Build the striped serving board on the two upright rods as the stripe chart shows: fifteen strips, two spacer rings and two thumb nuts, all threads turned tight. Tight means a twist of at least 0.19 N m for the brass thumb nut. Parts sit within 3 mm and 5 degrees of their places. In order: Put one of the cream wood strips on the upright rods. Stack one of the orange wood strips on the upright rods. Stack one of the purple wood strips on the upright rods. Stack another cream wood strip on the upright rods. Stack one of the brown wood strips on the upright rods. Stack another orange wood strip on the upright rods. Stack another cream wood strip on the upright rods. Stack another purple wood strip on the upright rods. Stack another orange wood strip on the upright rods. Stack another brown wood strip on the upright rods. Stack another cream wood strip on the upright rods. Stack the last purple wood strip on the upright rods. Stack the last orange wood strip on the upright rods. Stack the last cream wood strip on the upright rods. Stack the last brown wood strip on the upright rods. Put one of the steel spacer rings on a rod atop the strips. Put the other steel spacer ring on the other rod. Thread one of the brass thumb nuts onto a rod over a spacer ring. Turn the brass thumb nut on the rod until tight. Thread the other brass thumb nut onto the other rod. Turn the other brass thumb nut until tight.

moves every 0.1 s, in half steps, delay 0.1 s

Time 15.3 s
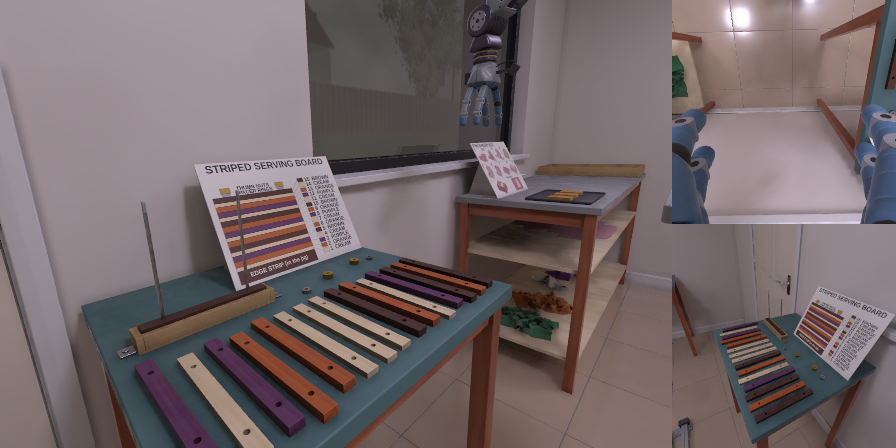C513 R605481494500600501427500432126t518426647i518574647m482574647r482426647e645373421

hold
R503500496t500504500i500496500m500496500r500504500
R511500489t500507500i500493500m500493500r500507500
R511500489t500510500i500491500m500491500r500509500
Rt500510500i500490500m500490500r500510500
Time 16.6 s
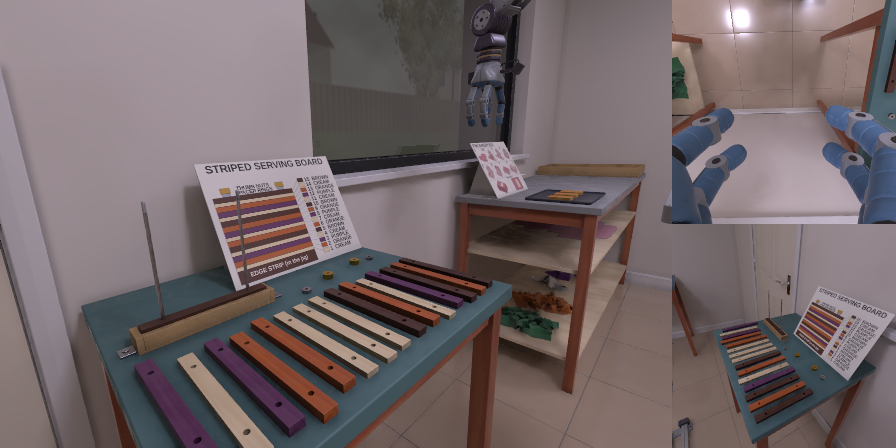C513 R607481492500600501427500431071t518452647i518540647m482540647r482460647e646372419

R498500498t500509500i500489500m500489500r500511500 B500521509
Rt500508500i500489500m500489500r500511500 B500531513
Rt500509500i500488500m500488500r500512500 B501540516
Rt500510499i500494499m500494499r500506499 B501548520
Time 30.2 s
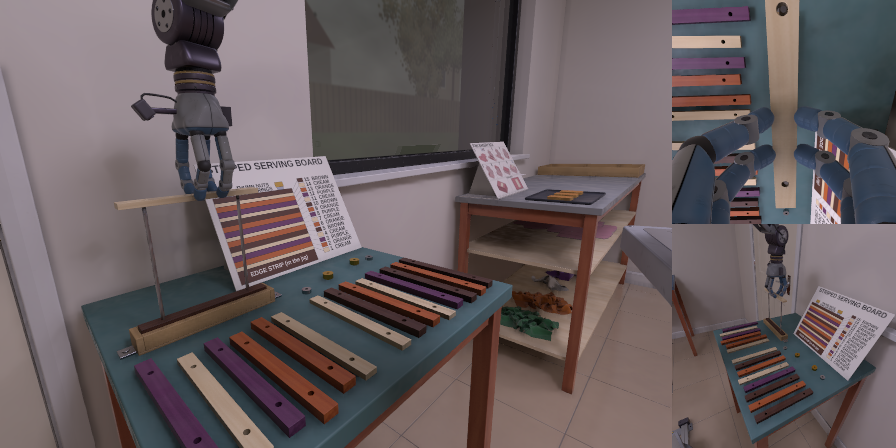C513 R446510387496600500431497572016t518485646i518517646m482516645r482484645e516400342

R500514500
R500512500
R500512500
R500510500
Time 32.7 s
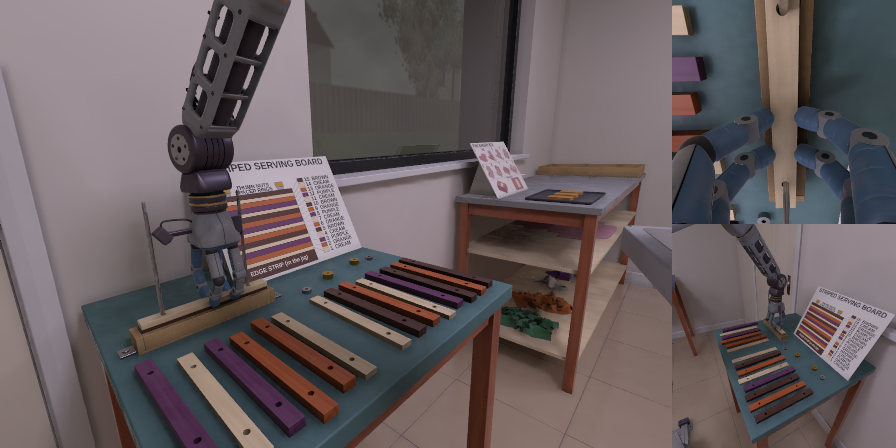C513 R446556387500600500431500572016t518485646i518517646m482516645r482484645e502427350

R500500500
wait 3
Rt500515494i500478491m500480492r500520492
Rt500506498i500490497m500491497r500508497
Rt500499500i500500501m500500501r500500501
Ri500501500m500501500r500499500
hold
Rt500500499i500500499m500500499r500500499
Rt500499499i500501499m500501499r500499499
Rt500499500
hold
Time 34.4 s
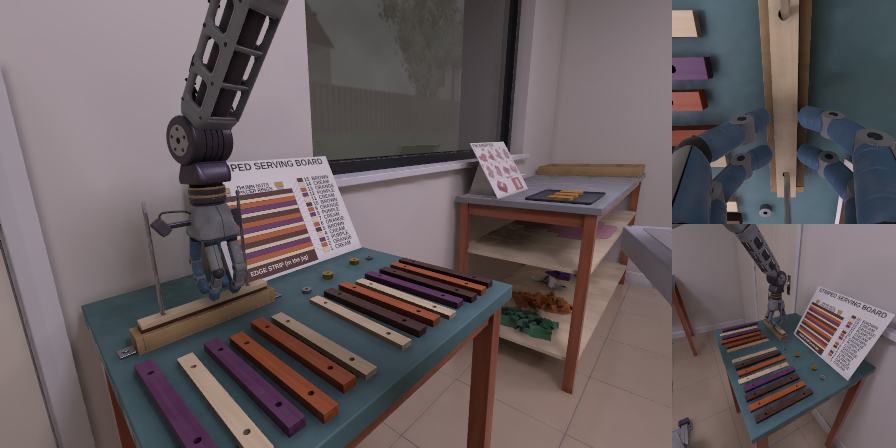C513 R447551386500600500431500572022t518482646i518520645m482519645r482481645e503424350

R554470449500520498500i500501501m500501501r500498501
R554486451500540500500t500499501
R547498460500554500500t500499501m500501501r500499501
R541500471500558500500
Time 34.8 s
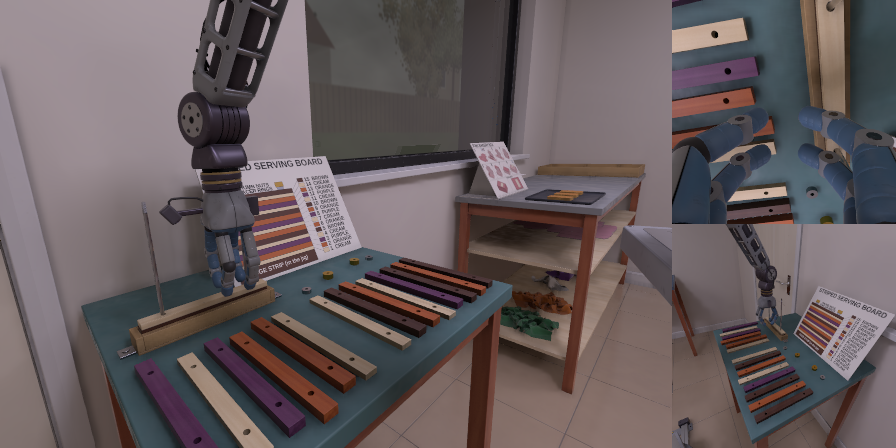C513 R459546375500600500451500587025t518479647i518520646m482520646r482480646e508410344

R535502475500560498500
R535502477500562498500
R533504477500562500500
R535504477500560500500
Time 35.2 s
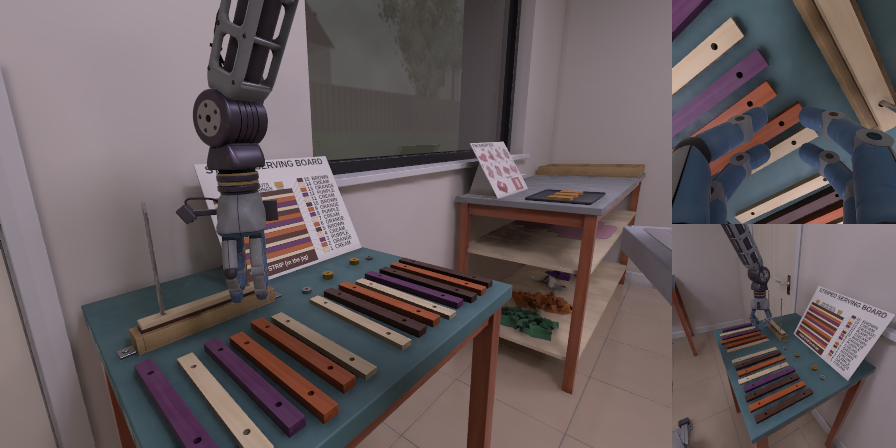C513 R465547371500600500489500599025t518479647i518521646m482521647r482479647e510407343

R535502475500560500500
R533502477500560500500
R533502477500560500500
R533502477500562498500
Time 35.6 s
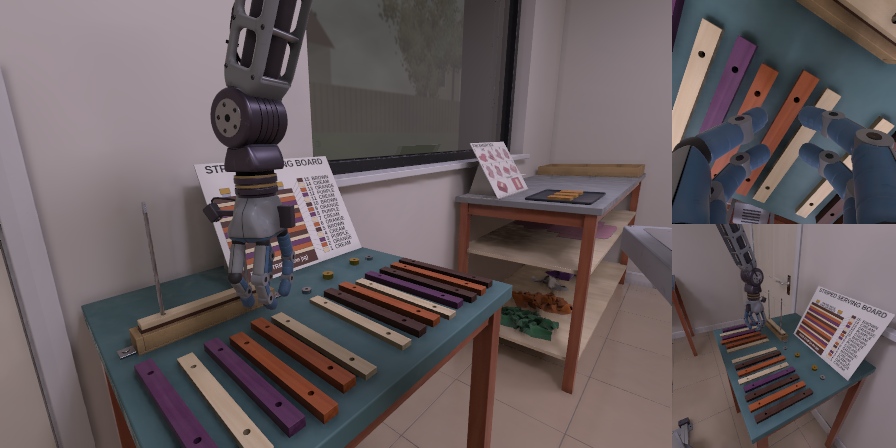C513 R473548366500600500533500595025t518479647i518521646m482521647r482479647e512403341

R533504477500560498500
R532510480500554500500
R522520485500538500500
R511530492500520500500
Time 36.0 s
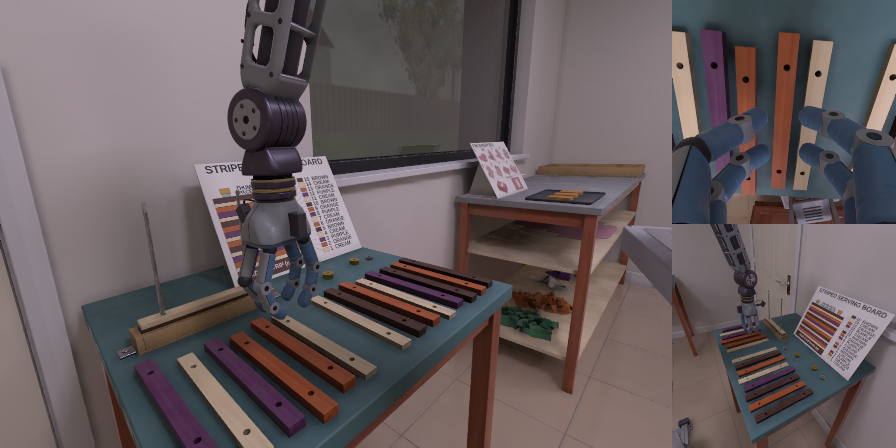C513 R479549361500600500568500573025t518479647i518521646m482521647r482479647e514401340

R504526497
hold
hold
R509512489
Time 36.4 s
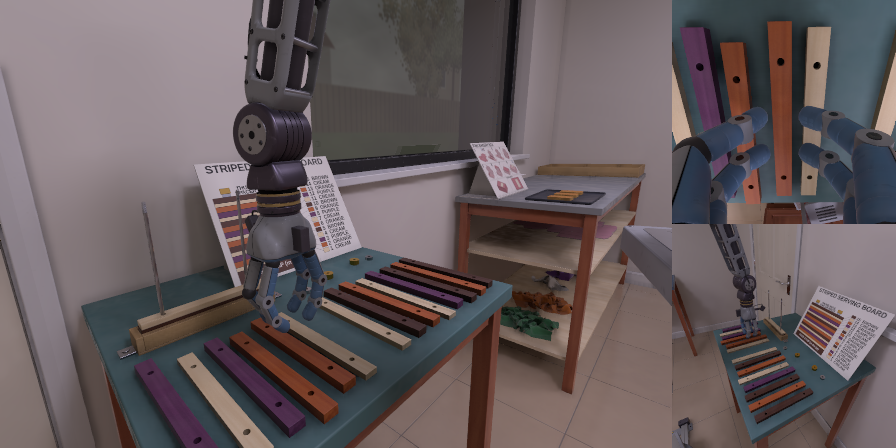C513 R480553360500600500572500570025t518479647i518521646m482521647r482479647e512404341

R517526476
R524538469
R526540470
R517532480
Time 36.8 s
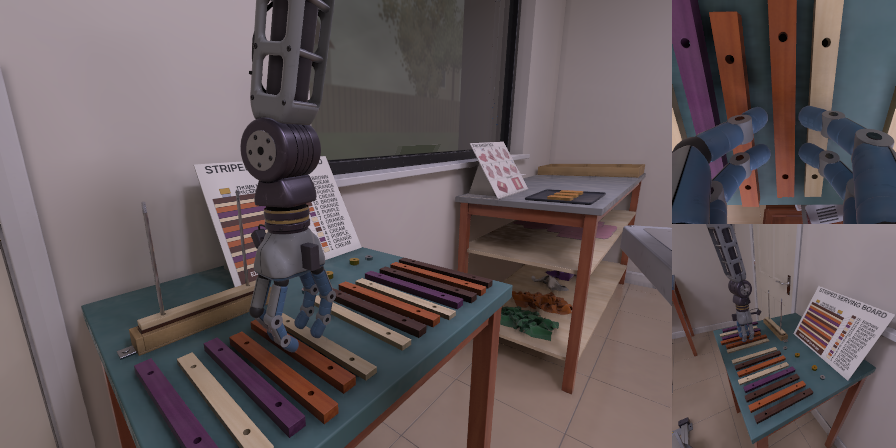C513 R484559355500600500572500570025t518479647i518521646m482521647r482479647e510406341

R509522489
R502518498
R500514500
R500510500
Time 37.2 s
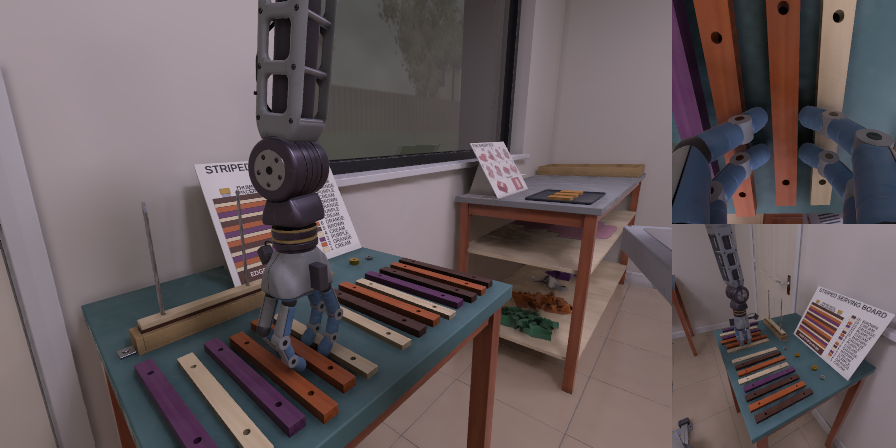C513 R486564353500600500572500570025t518479647i518520646m482521647r482480647e507410341

hold
Rr500499500
Rr500498500
Rt500502500i500499500m500498500r500501500
Rt500505500i500496500m500495500r500504500
Rt500506500
Ri500495500m500496500r500504500
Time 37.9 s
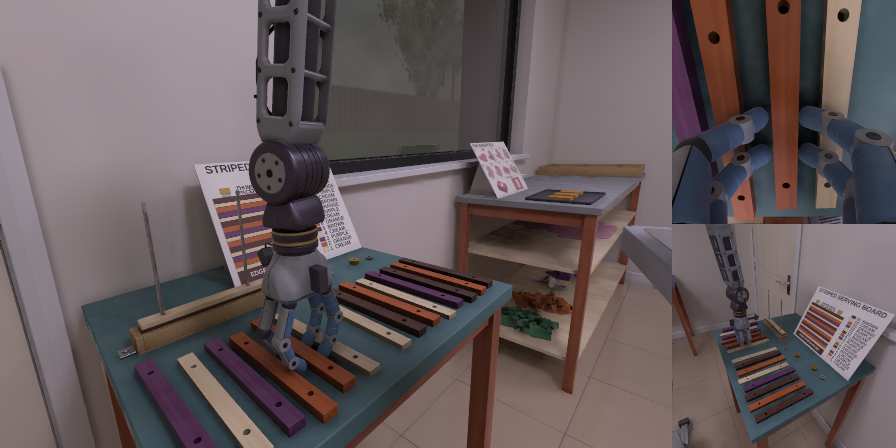C513 R486564353500600500572500570021t518482647i518519646m482519647r482482646e506410341

Rt500508497i500489496m500488496r500511496
Rt500516492i500477489m500476489r500523489
Rt500521490i500471485m500471485r500529485
Rt500519490
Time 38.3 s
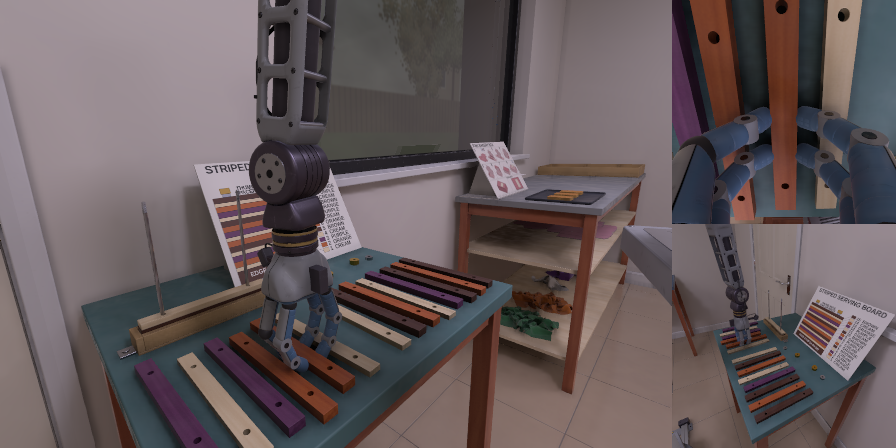C513 R486564353500600500572500570016t518485646i518516646m482516646r482484646e506411341

Rt500521490i500470485m500470484r500530485
Ri500470484m500469484r500530484
Rt500521490
R500498500
R500480500
R498456502500498500500
R489430509500484500500
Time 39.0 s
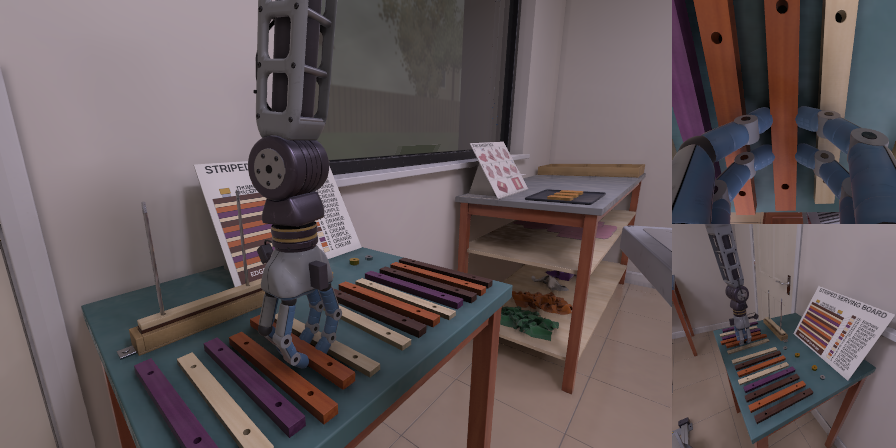C513 R486562353500600500571500570016t518485646i518516646m482516646r482484645e507409341

R480416517500470500500
R469410524500454500500
R461414529500444498500
R458416532500438498500
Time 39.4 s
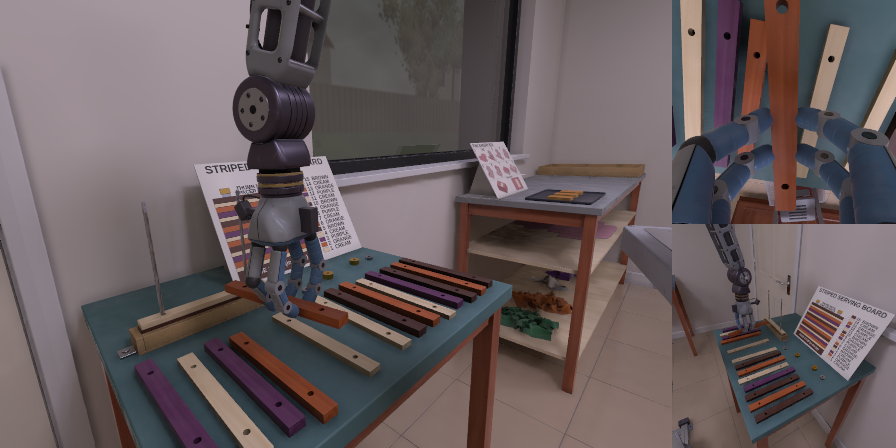C513 R480542358500600500546500589016t518485646i518516646m482516646r482484645e517395336

R458414534498438500500
R460414533498438500500
R460416533500438500500
R458416532500438500500
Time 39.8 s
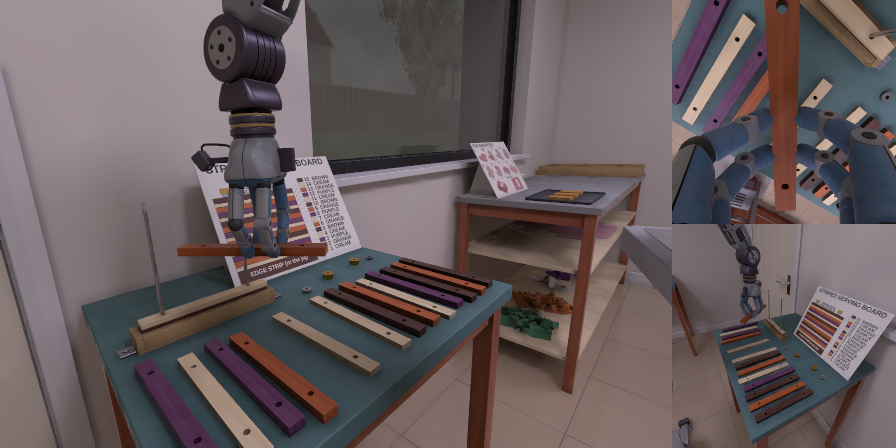C513 R471524365500600500501500600016t518485646i518516646m482516646r482484645e523389334

R458416532500438500500
R454418536500438500500
R449424541498440500500
R438440552498442500500
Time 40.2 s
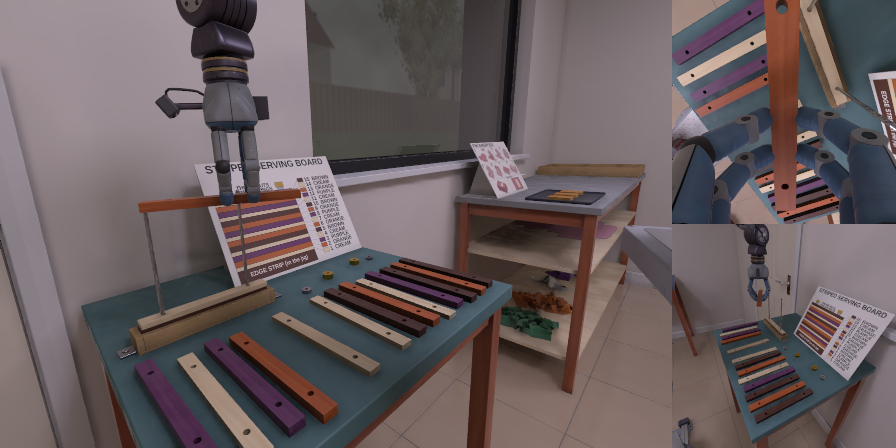C513 R463508372500600500462500593016t518485646i518516646m482516646r482484645e526387333

R431460559500448502500
R433490559500460502500
R444512552500474500500
R466528533500488500500
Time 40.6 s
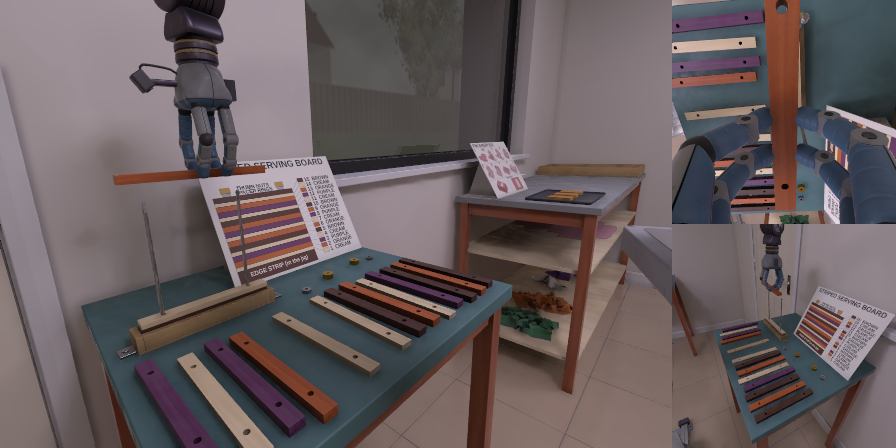C513 R448502385500600500432501574016t518485646i518516646m482516646r482484645e518397340

R488530514
R498520502
hold
hold
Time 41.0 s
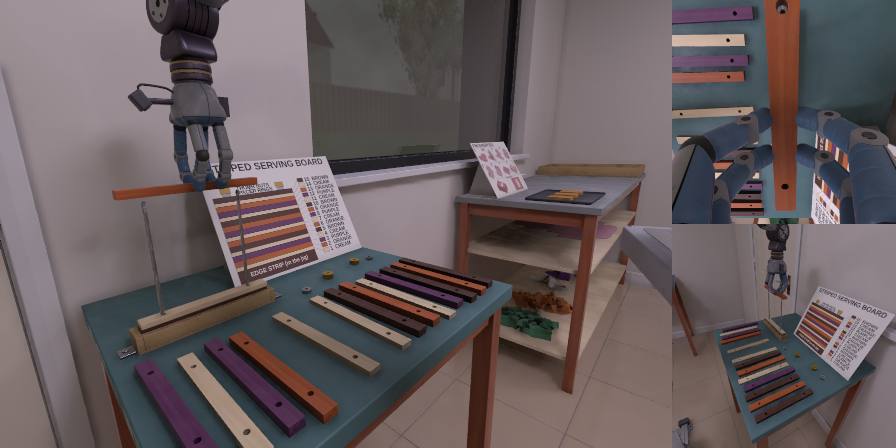C513 R446507387500600500431500573016t518485646i518516646m482516646r482484645e516400341

hold
R500500500500498500500
R500502500
R498504500
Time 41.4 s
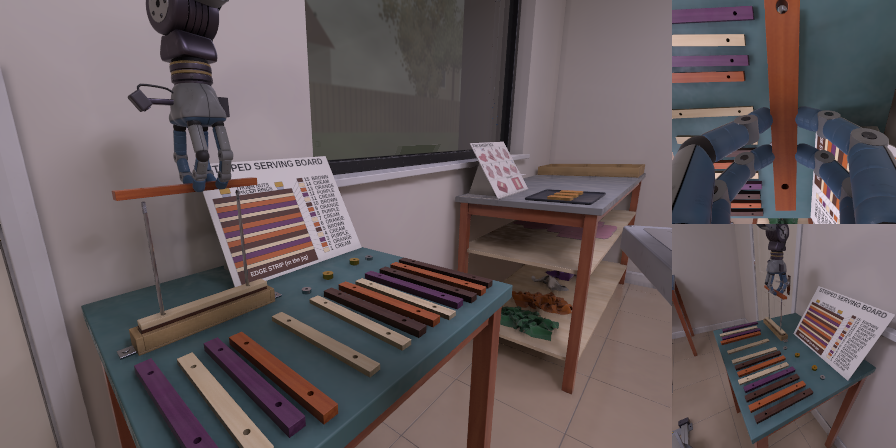C513 R446507387500600500431500572016t518485646i518516646m482516646r482484645e516400341

R498508500
R500510500
R500510500
R500510502496500501500
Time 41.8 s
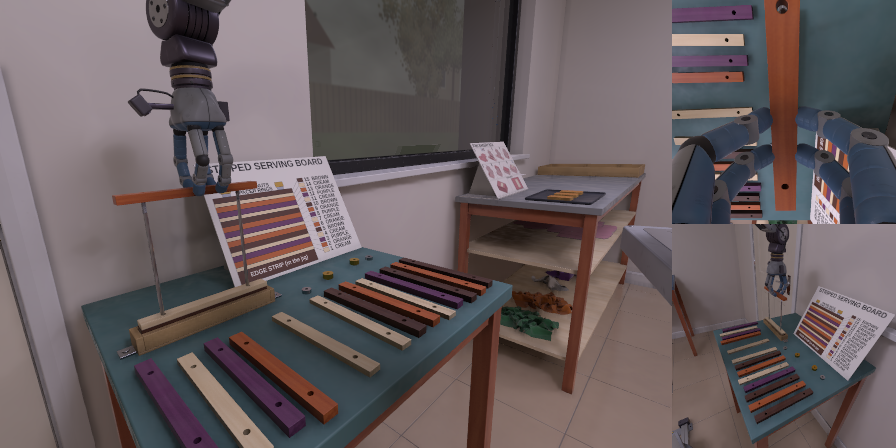C513 R446508387500600500431500572016t518485646i518516646m482516646r482484645e515400342

R500512502494500501500
R501512504494500501500
R500512500496500501500
R500512500
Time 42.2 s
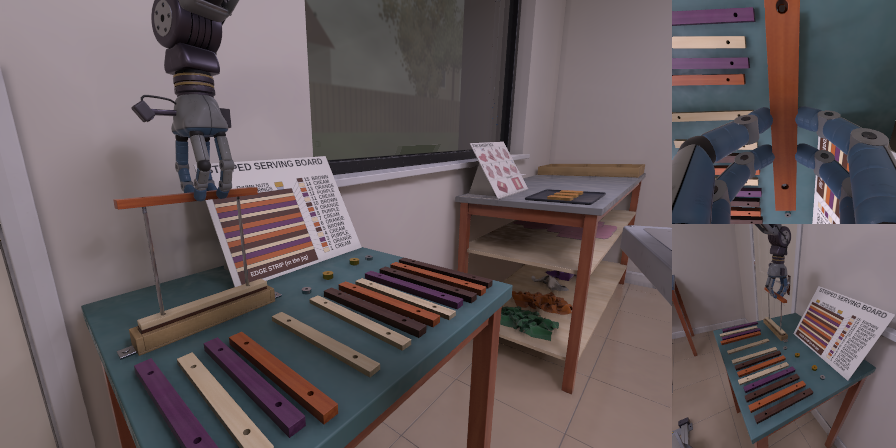C513 R446511387500600496431503572016t518485646i518516646m482516646r482484645e515402343

R500510500
R500510502
R502510500
R502508500
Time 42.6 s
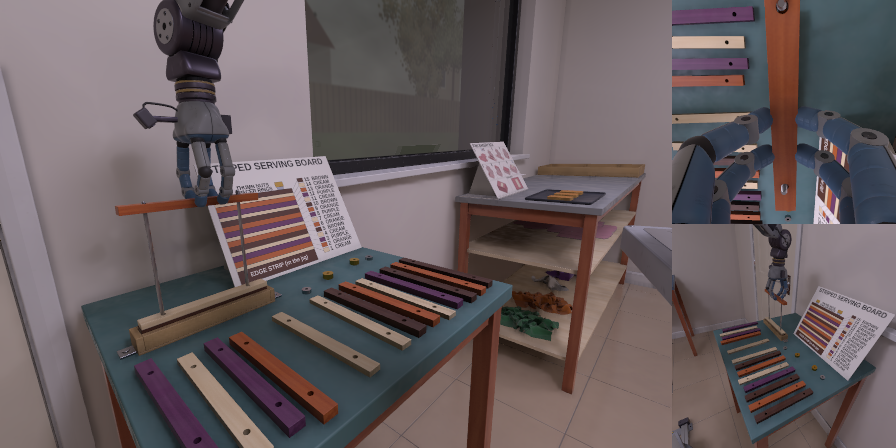C513 R446513387500600496431503572016t518485646i518516646m482516646r482484645e514403344

hold
hold
hold
R500518498504500499500
R499540496508500499500
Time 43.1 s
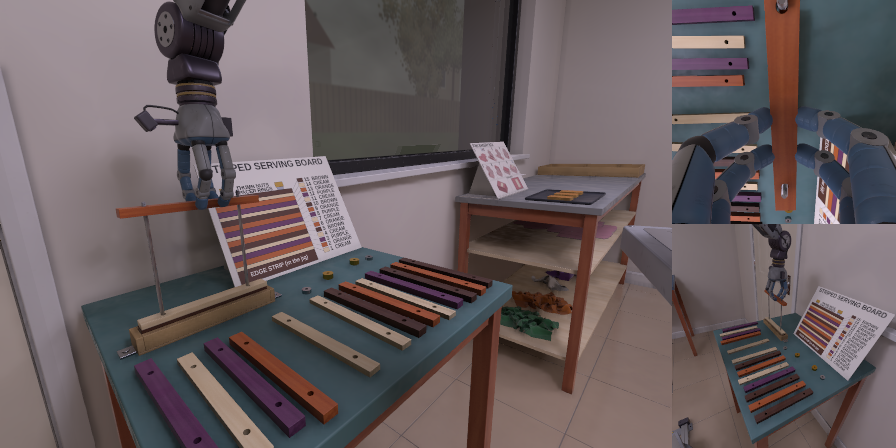C513 R446514387500600496431503572016t518485646i518516646m482516646r482484645e514404344

R499556496508500499500
R500562500
R500566500
R500568500
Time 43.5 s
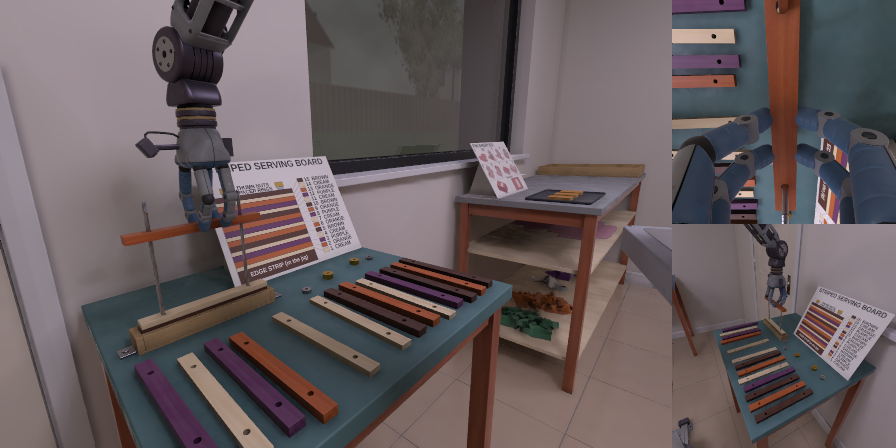C513 R446524387500600500431500572016t518485646i518516646m482516646r482484645e511408345

R500566500
R500566500
R500566500
R500566500
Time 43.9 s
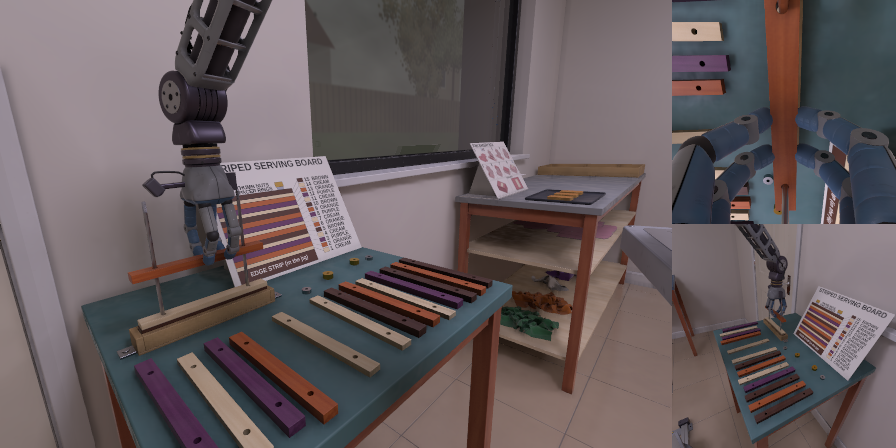C513 R446539387500600500431500572016t518485646i518516646m482516646r482484645e506416347

R502558500
R502546500
R500530500
R500520500
